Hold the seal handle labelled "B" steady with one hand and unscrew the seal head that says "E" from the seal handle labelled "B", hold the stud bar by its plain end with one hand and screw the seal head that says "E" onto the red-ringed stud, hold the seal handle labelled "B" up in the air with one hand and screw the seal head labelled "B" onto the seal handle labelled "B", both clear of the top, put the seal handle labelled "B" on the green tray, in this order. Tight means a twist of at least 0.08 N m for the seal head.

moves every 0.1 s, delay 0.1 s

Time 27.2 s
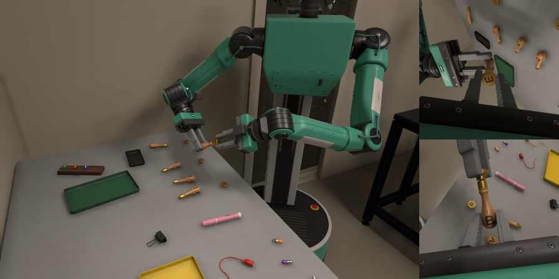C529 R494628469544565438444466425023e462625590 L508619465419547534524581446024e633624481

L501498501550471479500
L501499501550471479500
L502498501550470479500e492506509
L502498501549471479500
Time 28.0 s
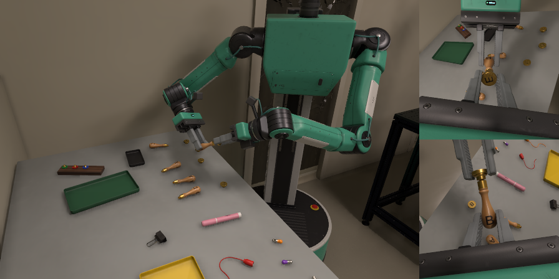C529 R494628469544565438444466424023e462625590 L508619465419547535552530580024e628628488

L501498501547472480500
L501498501529482487500
L501499501512493495500
hold
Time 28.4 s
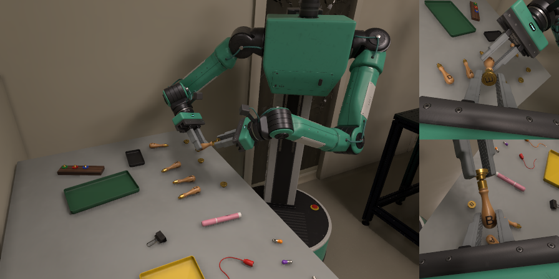C529 R494628469544565438444466424023e462625590 L508618465419547535524472593024e625630490

hold
L502498501500500500510
L502498501500500500508
hold
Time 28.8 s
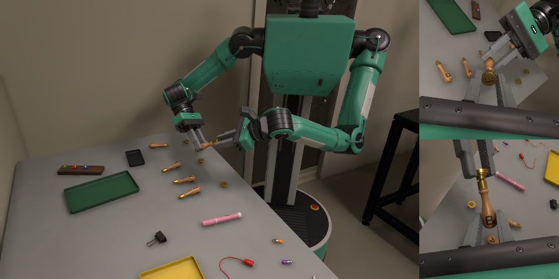C529 R494628469544565438444466424023e462625590 L508618465419547535524472593032e625630490

hold
L501500501496502502500
L501500501480511509500
L501499501462522517500e505496493
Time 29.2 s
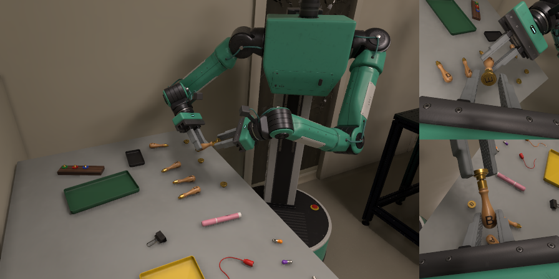C529 R494628469544565438444466424023e462625590 L508619465419547534530483594032e626629490

L502498501452528521500
L502498501451529521500
L502499500451529521500
L501500500451529522500e504495493
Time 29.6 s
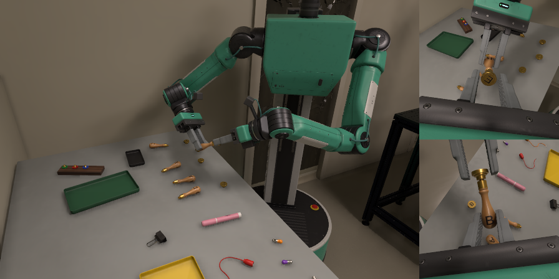C529 R494628469544565438444466424023e462625590 L508618465419547535558555561032e630627485

L501499501451529522500
L501499502450529522500
L502498501450529522500
L502499500450529522500e503494494
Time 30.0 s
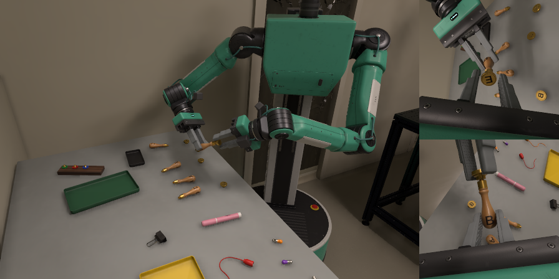C529 R494628469544565438444466424023e462625590 L508619465419547534544588484032e632625482

L502499500450529522500
L501499501450529522500
L501499501451529521500
L501498501451529521500e501495495
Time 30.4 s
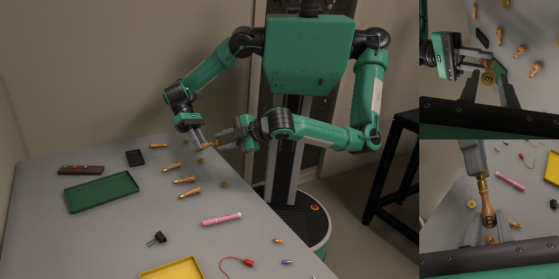C529 R494628469544565438444466424023e462625590 L508619465419547534505564423032e634622480

L502499501451529521500
L502499501450530522500
L501498500451529522500
L501499500451529522500e500497497
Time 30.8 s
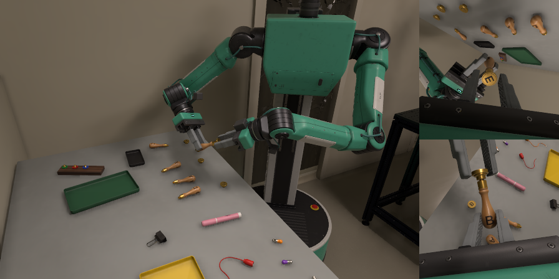C529 R494628469544565438444466424023e462625590 L508618465419547535454485412032e636621478

L501499501450529522500
L501499501450529522500
L501498501450529521500
L502499501451529521500e500497498
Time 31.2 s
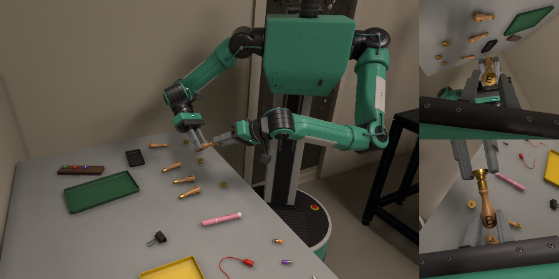C529 R494628469544565438444466424023e462625590 L508618465418547534442429460032e637619476

L502499501451529521500
L502499501454527520482
L501498501469518513500
hold
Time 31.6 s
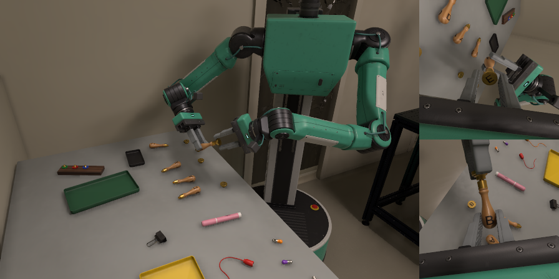C529 R494628469544565438444466425023e462625590 L508618465419547534466414539024e638618475

L501499501
L501499501503498499500
L501499501520489492500
L501499501538478484500
